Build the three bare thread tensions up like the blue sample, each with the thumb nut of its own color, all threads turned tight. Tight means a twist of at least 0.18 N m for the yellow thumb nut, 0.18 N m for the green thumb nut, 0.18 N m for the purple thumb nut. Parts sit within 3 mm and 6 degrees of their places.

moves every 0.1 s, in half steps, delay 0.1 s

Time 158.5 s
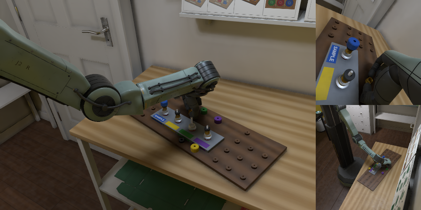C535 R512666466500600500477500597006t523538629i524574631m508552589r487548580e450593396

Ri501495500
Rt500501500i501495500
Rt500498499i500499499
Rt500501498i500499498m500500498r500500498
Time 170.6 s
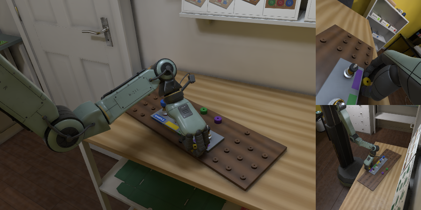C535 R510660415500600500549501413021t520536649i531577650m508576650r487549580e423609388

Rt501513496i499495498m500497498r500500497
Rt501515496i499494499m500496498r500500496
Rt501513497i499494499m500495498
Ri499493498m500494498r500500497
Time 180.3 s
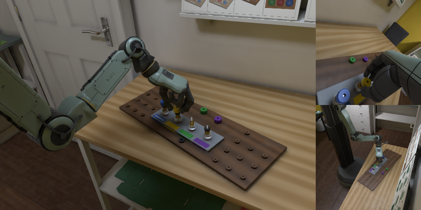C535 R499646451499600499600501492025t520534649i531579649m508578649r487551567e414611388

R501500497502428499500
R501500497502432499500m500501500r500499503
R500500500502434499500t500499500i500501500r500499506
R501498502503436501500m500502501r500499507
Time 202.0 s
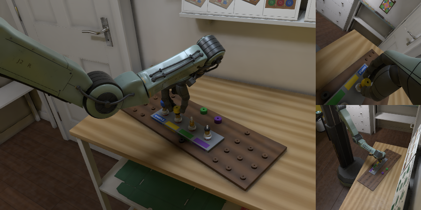C535 R499646451500600500419500559021t519535649i531574650m508575650r487548579e452592397

R500500500500534500500t502516495m499493497
R499500498500566500500t502514496i499492498r500500497
R499500498500584500500t502515496r500500497
R499500498500588500500t502517495i498491497m500492497r500500497
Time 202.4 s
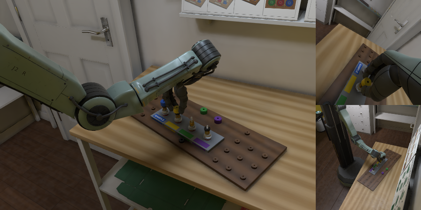C535 R499646451500600500450500587019t519536649i531574650m508575649r487548574e443600390

R499500498502588499500t503519495i498490497m500491497r500501497
R500500500501584497500r500501497
R500500500499580498500r500501497
R500500500500576500500t503519494r500501497
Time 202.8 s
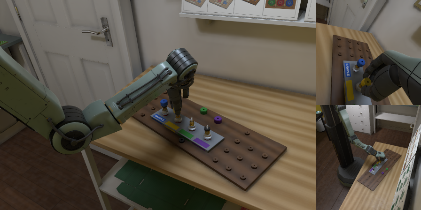C535 R499646451500600500504500600018t519537649i531574650m508575650r487549571e430607384

R498500501502572499500
R498500501501570497500
R498500501499566498500r500502499
R500500500499564498500
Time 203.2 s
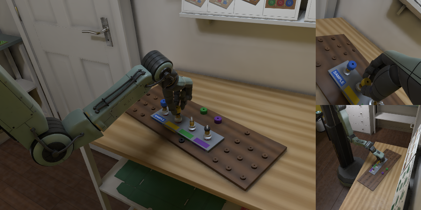C535 R499646451500600500555500583018t519537649i531574650m508575650r487550568e418612380

R500500500499564498500
R498500501499564498500
R500500500500564500500
R500500500498564501500
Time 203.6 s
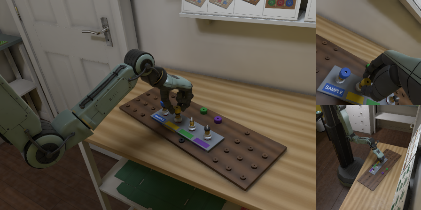C535 R499646451500600501588500548018t520537649i531574650m508575650r487552568e411613379

R500500500497564499500
R500500500499566498500
R500500500500570500500
R501500502498572501500
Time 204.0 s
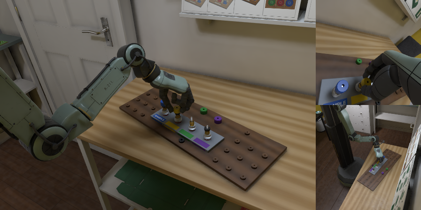C535 R499646451500600501600500493018t520537649i531574650m508574650r487552568e413612387

R501500502498576501500
R501500502500580500500
R500500500500582500500
R500500500499584503500
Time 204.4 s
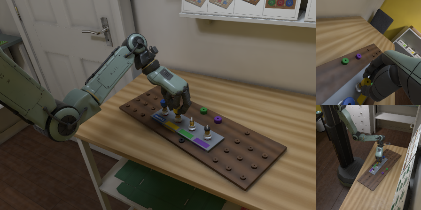C535 R499646451501600501578500438018t520537649i531574650m508574650r487552568e420606400

R503500501499570503500
R502498499498534501500
R500498500
R500498500501500502500
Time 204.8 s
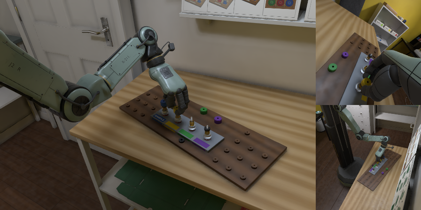C535 R499646451500600500555499416018t520536649i531574650m508574650r487552568e426601407

Rt501513496i498492497m500495497
R500500500500500500500m500495498
hold
Ri499493498
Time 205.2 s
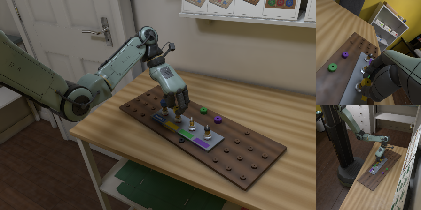C535 R499646451500600500555500416019t519536648i531574650m508574649r487552568e426601408

Rt501507498i499496499m500497499
Rt500501500i500499500m500499500
R500500500500498500500t500499500i499500500m500501500
Ri500501500
R500500500500498500500t500499500m500501500
R500500500500496500500i500501500m500501500
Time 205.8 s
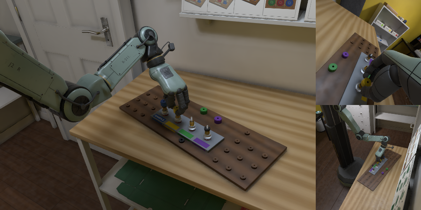C535 R499646452500600500555500417023t519534649i531576650m508576650r487552568e426601407

R500500500500480500500t500497500i500504500m500504500
R499500498501450502500
R499500498500426500500r500499502
R499498498502418499500t501500500r500498506
